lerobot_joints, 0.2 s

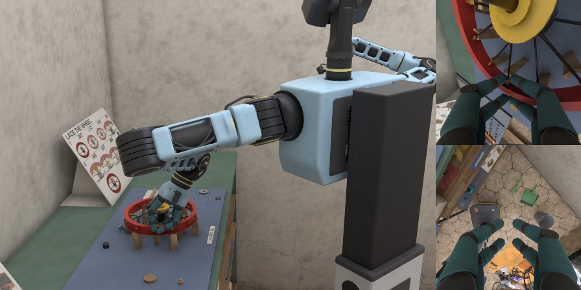R joints 112 88 -85 127 -72 111 -48, 332 -340 333, 0 0 -100, 1 -100 0, 13, tips 19 -14 131, 19 15 131, -19 15 131, -19 -14 131. L joints 68 73 -99 130 -137 98 -53, 353 370 87, 12 54 -84, -41 -74 -53, 3, tips 19 9 129, 19 -10 130, -19 -7 129, -19 8 129. Torso joints 754. Base. Camera -687 904 683, 77 -56 -30, -59 -81 -2
{"right_j1.pos": 112.1, "right_j2.pos": 88.1, "right_j3.pos": -85.3, "right_j4.pos": 127.1, "right_j5.pos": -72.4, "right_j6.pos": 110.7, "right_j7.pos": -48.1, "right_grip.pos": 11, "right_thumb_x.pos": 19.0, "right_thumb_y.pos": -14.4, "right_thumb_z.pos": 130.7, "right_index_x.pos": 18.6, "right_index_y.pos": 14.5, "right_index_z.pos": 131.0, "right_middle_x.pos": -18.6, "right_middle_y.pos": 14.7, "right_middle_z.pos": 130.6, "right_ring_x.pos": -18.6, "right_ring_y.pos": -14.0, "right_ring_z.pos": 130.6, "left_j1.pos": 67.6, "left_j2.pos": 73.1, "left_j3.pos": -98.6, "left_j4.pos": 130.1, "left_j5.pos": -136.6, "left_j6.pos": 97.7, "left_j7.pos": -52.6, "left_grip.pos": 3, "left_thumb_x.pos": 19.0, "left_thumb_y.pos": 8.8, "left_thumb_z.pos": 129.3, "left_index_x.pos": 18.6, "left_index_y.pos": -10.2, "left_index_z.pos": 129.7, "left_middle_x.pos": -18.6, "left_middle_y.pos": -7.2, "left_middle_z.pos": 128.7, "left_ring_x.pos": -18.6, "left_ring_y.pos": 7.7, "left_ring_z.pos": 128.8, "t1.pos": 754.4, "forward.pos": 0.0, "left.pos": 0.0, "turn_left.pos": 0.0}

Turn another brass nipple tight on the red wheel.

{"right_j1.pos": 112.1, "right_j2.pos": 88.2, "right_j3.pos": -85.3, "right_j4.pos": 127.1, "right_j5.pos": -72.4, "right_j6.pos": 110.6, "right_j7.pos": -48.1, "right_grip.pos": 11, "right_thumb_x.pos": 19.1, "right_thumb_y.pos": -13.7, "right_thumb_z.pos": 130.8, "right_index_x.pos": 18.6, "right_index_y.pos": 14.1, "right_index_z.pos": 131.0, "right_middle_x.pos": -18.6, "right_middle_y.pos": 13.8, "right_middle_z.pos": 130.5, "right_ring_x.pos": -18.6, "right_ring_y.pos": -14.0, "right_ring_z.pos": 130.6, "left_j1.pos": 67.9, "left_j2.pos": 73.4, "left_j3.pos": -98.4, "left_j4.pos": 130.0, "left_j5.pos": -135.8, "left_j6.pos": 97.4, "left_j7.pos": -53.4, "left_grip.pos": 2, "left_thumb_x.pos": 19.0, "left_thumb_y.pos": 8.5, "left_thumb_z.pos": 128.9, "left_index_x.pos": 18.6, "left_index_y.pos": -9.6, "left_index_z.pos": 129.1, "left_middle_x.pos": -18.6, "left_middle_y.pos": -6.9, "left_middle_z.pos": 128.2, "left_ring_x.pos": -18.6, "left_ring_y.pos": 7.4, "left_ring_z.pos": 128.3, "t1.pos": 754.4, "forward.pos": 0.0, "left.pos": 0.0, "turn_left.pos": 0.0}
